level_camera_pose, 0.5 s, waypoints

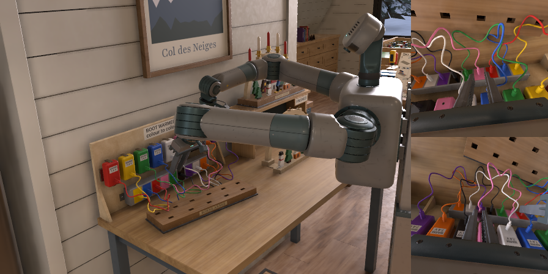R -48 592 1652, -19 97 17, -67 0 -74, 11. L -152 652 1532, -38 86 34, -67 0 -75, 26. Base. Camera 784, -2 32 95, 100 5 0
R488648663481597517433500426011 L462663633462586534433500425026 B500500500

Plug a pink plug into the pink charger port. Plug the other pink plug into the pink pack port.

R477656662481597518433500426000 L463648616462586533433500426026
